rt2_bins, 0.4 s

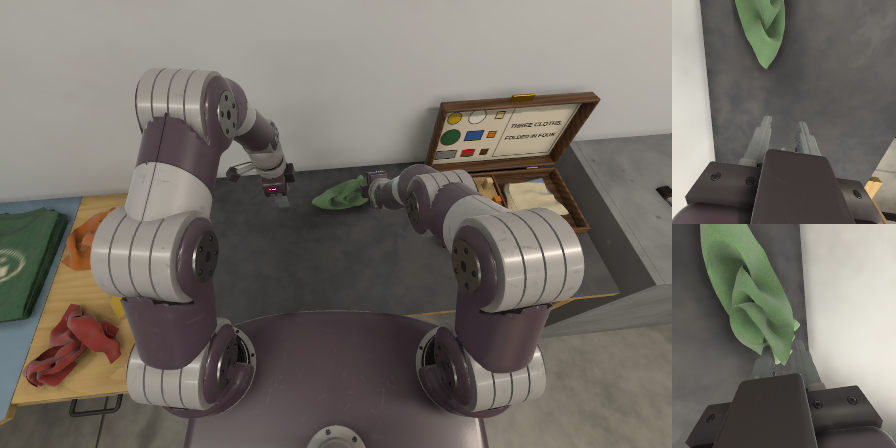R 581 -103 58, 67 11 -74, 73 11 68, 31. L 487 137 142, 5 -6 -100, -100 -7 -5, 36. Base. Head 0 60. Camera 10 0 832, 49 0 -87, 0 -100 0

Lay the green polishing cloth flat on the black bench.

0 130 128 125 128 128 128 171 128 128 128 128 128 128 158 128 128 128 128 128
